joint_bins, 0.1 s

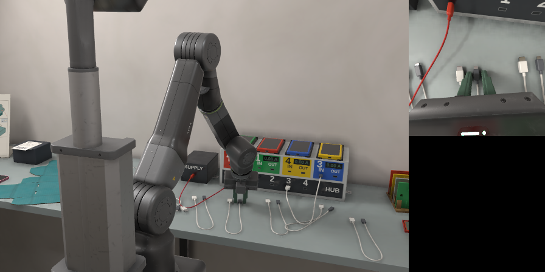R joints 13 41 97 30 22 -52, 554 -128 15, 41 10 -91, 22 -97 0, 20. Torso joints 451. Base. Camera -848 -440 641, 92 29 -27, 31 -95 1

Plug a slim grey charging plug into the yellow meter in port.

128 128 128 128 128 128 0 128 128 128 128
